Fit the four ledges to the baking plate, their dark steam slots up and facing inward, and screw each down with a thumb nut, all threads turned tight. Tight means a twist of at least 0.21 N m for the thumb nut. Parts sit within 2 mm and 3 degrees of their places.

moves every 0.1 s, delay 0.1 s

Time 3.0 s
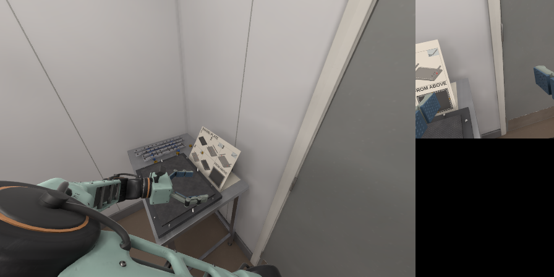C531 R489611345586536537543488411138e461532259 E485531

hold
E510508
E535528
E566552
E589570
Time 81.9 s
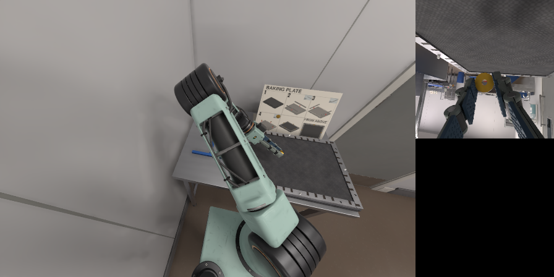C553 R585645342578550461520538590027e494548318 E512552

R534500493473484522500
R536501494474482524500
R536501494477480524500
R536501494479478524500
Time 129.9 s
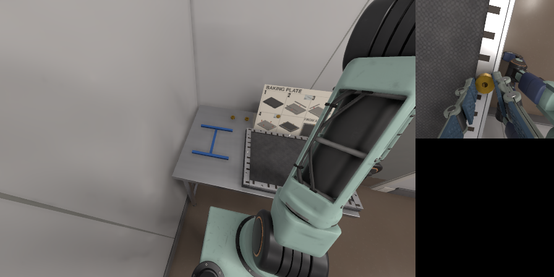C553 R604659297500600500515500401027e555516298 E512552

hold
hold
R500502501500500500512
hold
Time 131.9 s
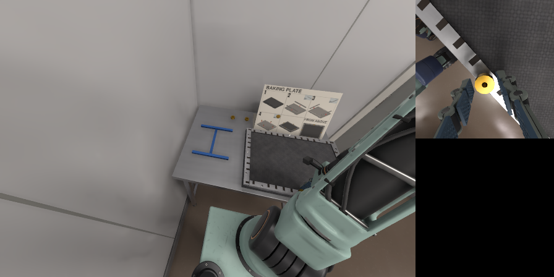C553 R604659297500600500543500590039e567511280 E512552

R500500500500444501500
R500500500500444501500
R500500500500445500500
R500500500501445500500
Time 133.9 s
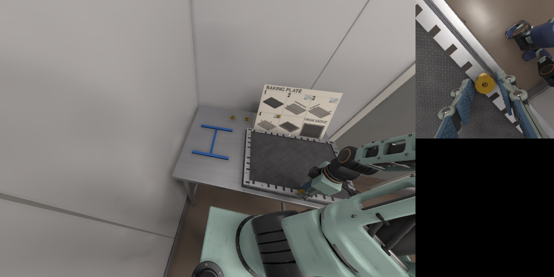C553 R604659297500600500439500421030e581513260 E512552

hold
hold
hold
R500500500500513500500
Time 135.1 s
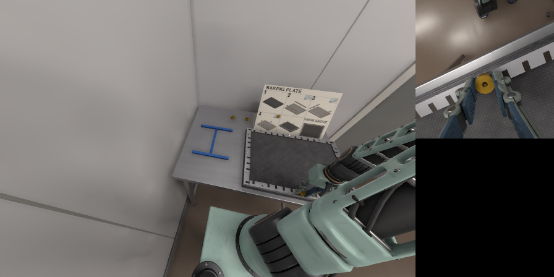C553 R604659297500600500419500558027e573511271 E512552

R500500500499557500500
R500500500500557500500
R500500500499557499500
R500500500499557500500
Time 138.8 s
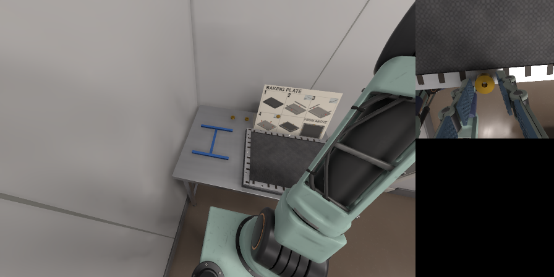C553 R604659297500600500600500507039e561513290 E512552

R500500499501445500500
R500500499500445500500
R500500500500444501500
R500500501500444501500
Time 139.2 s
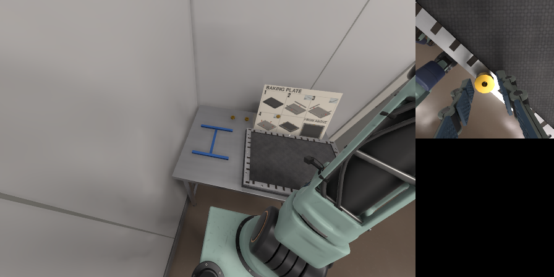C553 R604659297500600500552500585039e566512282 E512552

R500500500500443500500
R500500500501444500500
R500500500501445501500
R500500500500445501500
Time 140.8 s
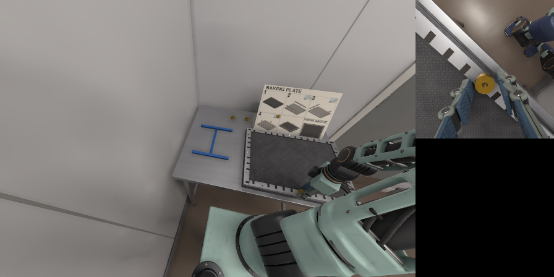C553 R604659297500600500432500427039e579512263 E512552

hold
hold
R500500500500501500461
hold
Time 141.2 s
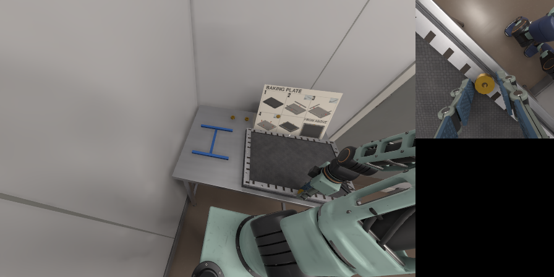C553 R604659297500600500431500427037e579512263 E512552

hold
hold
hold
hold
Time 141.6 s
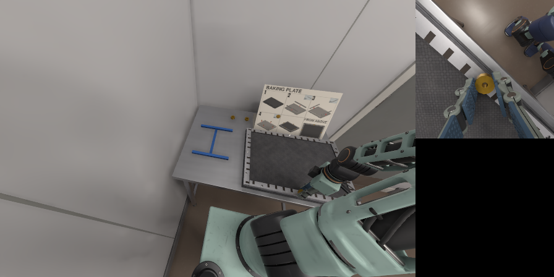C553 R604659297500600500431500427027e579512263 E512552

R500500500500512500500
R500501500500535500500
R500501500500551500500
R500501500500557500500
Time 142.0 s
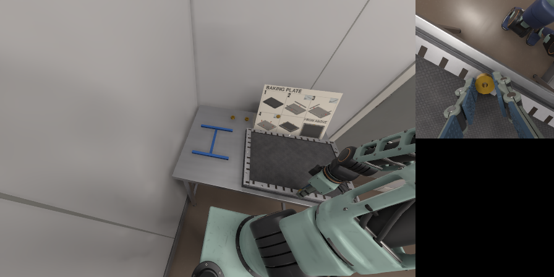C553 R604659297500600500411500454027e578512265 E512552

R500501500500557500500
R500501500500557500500
R500501500499557500500
R500501500499557500500
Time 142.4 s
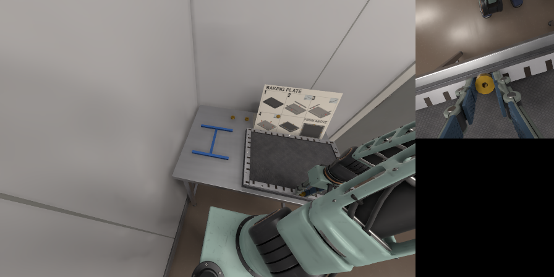C553 R604659297500600500412499547027e573511272 E512552

R501501500499557500500
R501501500499557499500
R501501500499557499500
R501501500499557500500
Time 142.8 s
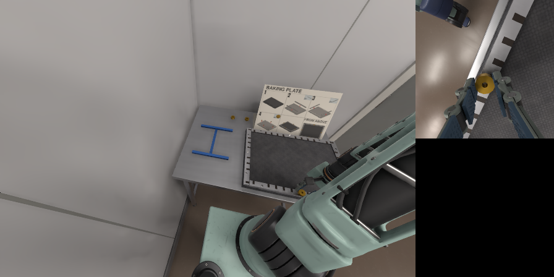C553 R604659297500600501478499598027e569511277 E512552

R501501500499556500500
R501501500499557499500e492501512
R501501500499557499500
R501500500499557500500
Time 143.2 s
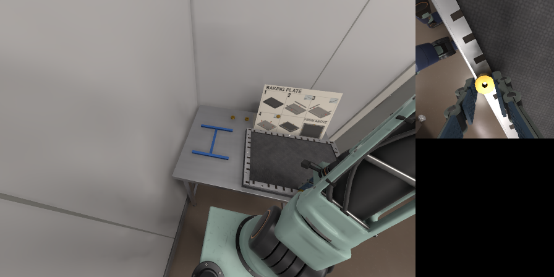C553 R604659297500600501550500586027e567511281 E512552

R501500500499557500500
R501500500499557500500
R500500500499557500500
R500500500499556500500
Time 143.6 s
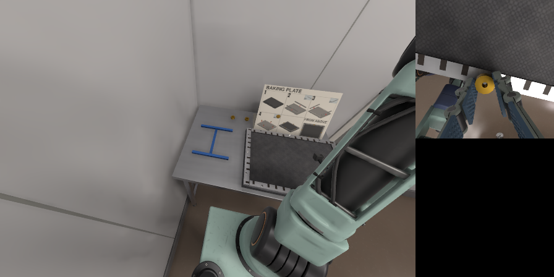C553 R604659297500600501598500519027e563512287 E512552

R500500500499557500500
R500500500499557500500
R500500500499557500500
R500500500499557500500
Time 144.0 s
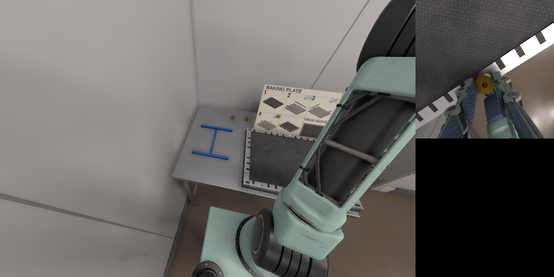C553 R604659297500600501572500430027e557515296 E512552

R500500500499556500500
R500500500499557500500
R500500500499544500500
R500500500500522500500
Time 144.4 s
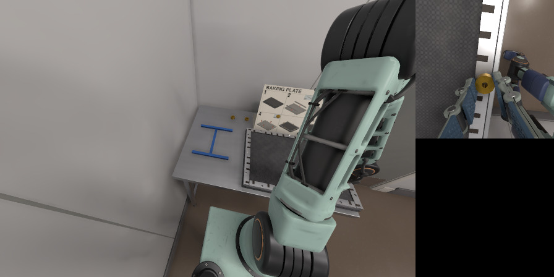C553 R604659297500600500502500400027e551519304 E512552

hold
hold
R500500500500500500512
hold
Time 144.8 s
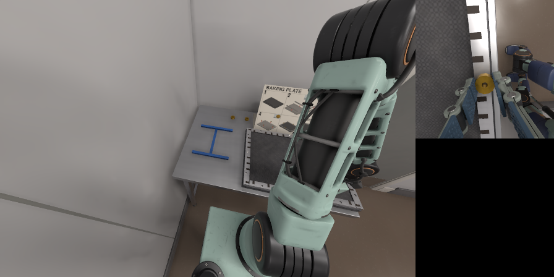C553 R604659297500600501497501400027e551520304 E512552

hold
hold
R500500500500496500500
R500500500500476500500
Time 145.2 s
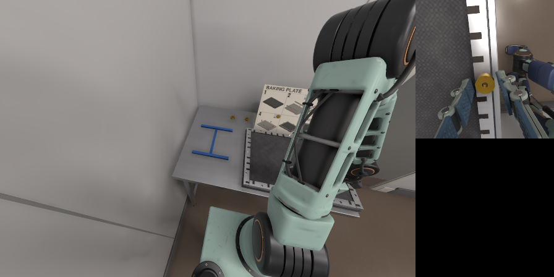C553 R604659297500600501499501400039e551519304 E512552

R500500500500455500500
R500500500500445500500
R500500500500443500500
R500500500500443500500
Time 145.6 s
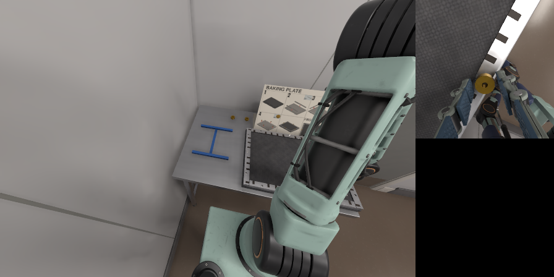C553 R604660297500600500567500426039e556516297 E512552

R500500500500442500500
R500500499500443500500
R500499500500443500500
R500500500500443501500
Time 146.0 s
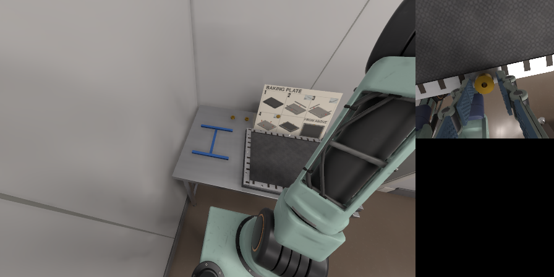C553 R604659297500600500600500503039e560513290 E512552

R500500500500443501500
R500500500501444501500
R499500500501443500500
R500500500501444500500
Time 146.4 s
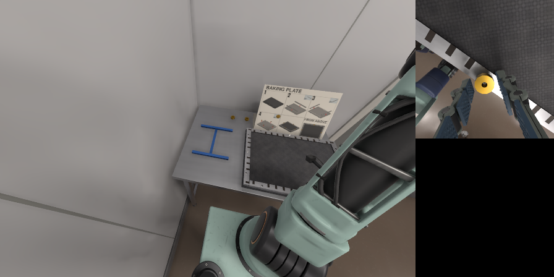C553 R604659297500600500571500571039e564512286 E512552

R500500500500444500500
R501500500500443500500
R500500500500442500500
R500499500500443501500
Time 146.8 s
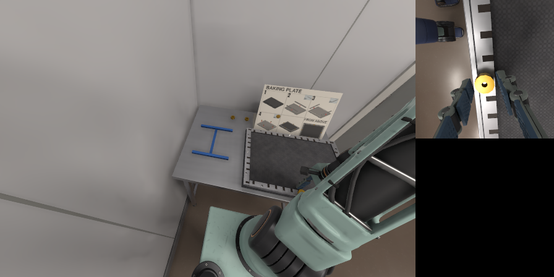C553 R604660297500600500493500600039e568511280 E512552

R500500500500444501500
R500500500500443500500
R500500499501444500500
R500500499501444500500
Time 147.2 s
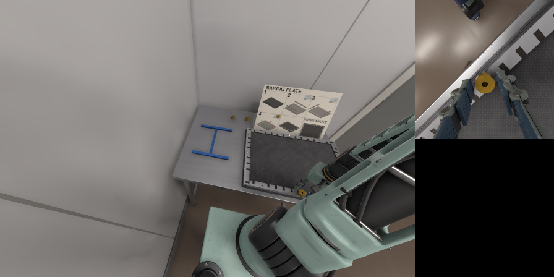C553 R604659297500600500414500552039e572511273 E512552

R500500500500447500500
R500500501500466500500
R500500500
hold
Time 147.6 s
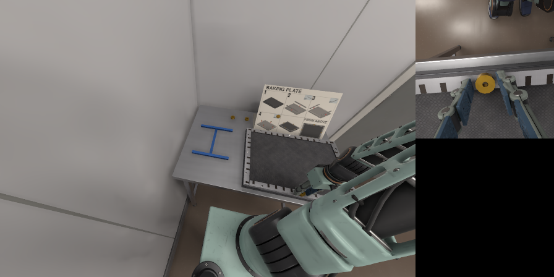C553 R604659297500600500400500503039e574511270 E512552

hold
R500500500500500500461
hold
hold
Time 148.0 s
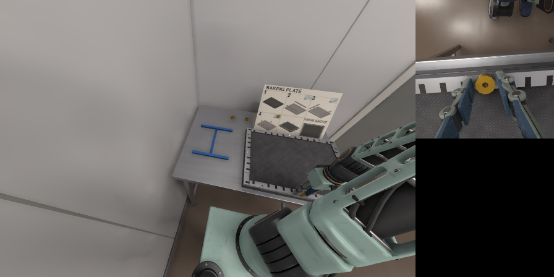C553 R604659297500600501400500503027e575511270 E512552

hold
hold
hold
R500500500500504500500
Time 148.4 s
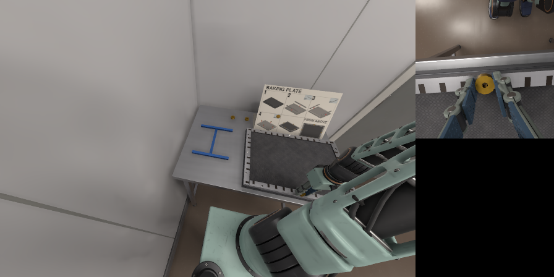C553 R604659297500600501400500503027e575511270 E512552

R500500500499524500500
R500500500499546500500
R500500500500556500500
R500500500500557500500
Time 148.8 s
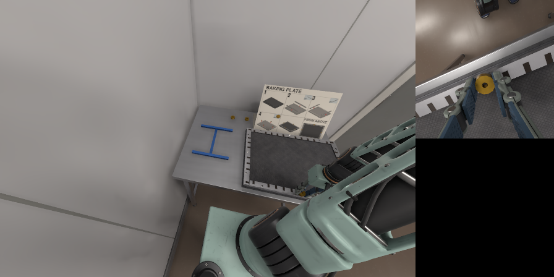C553 R604659297500600500417500556027e572511273 E512552

R500500500500558500500
R500500500499558500500
R500500500499558500500
R500500500499557500500e493501511
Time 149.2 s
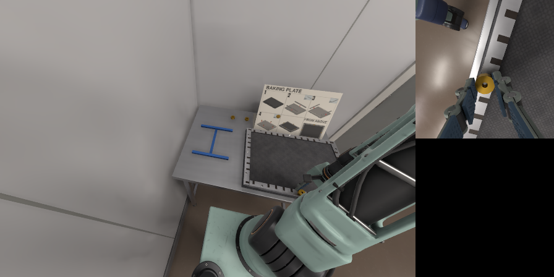C553 R604660297500600500490500599027e568511279 E512552

R500500500499556500500
R501500500499558500500
R500500500499558500500
R500500499499557500500
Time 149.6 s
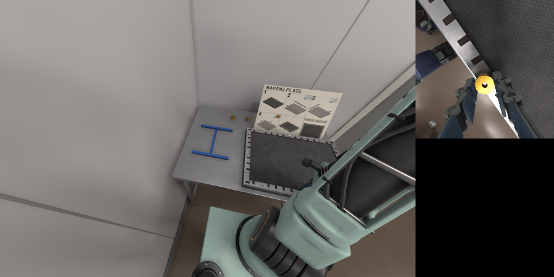C553 R604660297500600501560500580027e566512283 E512552

R500500499499557500500
R500500499499558500500
R500500499499558500500
R500500500499557500500
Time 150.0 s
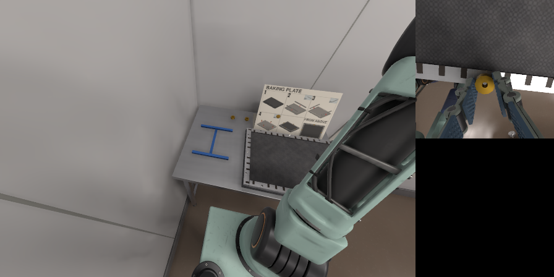C553 R604660297500600501600500496027e561513290 E512552

R500500500499558501500
R500500500499557501500
R500500500499558500500
R500500500499557500500
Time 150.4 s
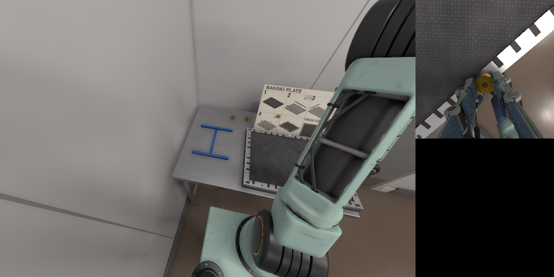C553 R604660297500600501561501421027e555517299 E512552

R500500500499558500500
R500500500499554500500
R500500500499533500500
R500500500499511500500
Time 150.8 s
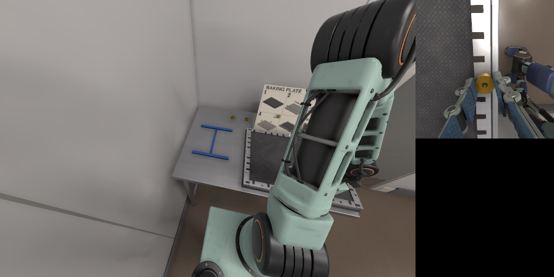C553 R604660297500600501496501400027e551520305 E512552

hold
hold
R500500500499500500512
hold
hold
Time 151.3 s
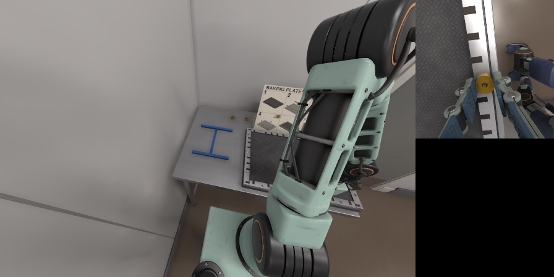C553 R604660297500600500492500400030e550521306 E512552

hold
R500500500500487500500
R499500500500464500500
R500500499500448501500
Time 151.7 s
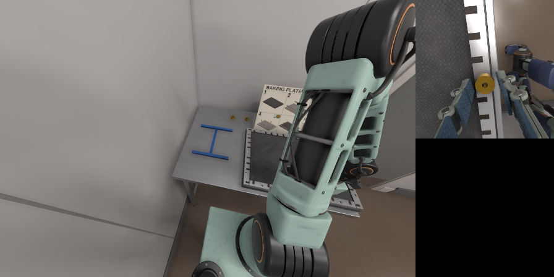C553 R604660297500600500507500400039e551519304 E512552

R500500499500444501500
R500499500501443500500
R499499500501443500500
R500500500500443500500
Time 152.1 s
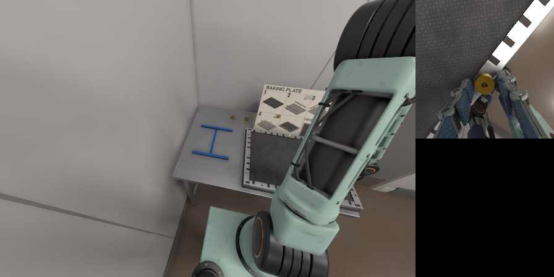C553 R604660297500600500572500431039e556516298 E512552

R500500500500443500500
R500500500500443500500
R500500500500443501500
R500500500501443501500
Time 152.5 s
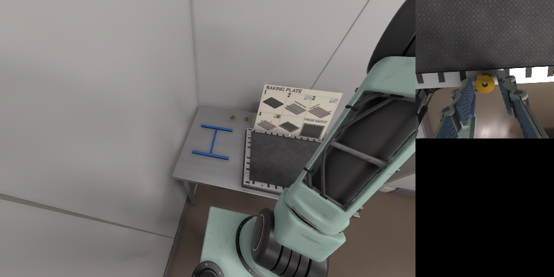C553 R604660297500600500598500520039e561513290 E512552

R500500500501444500500
R500500499500444500500
R500500500500443500500
R500500500500442501500
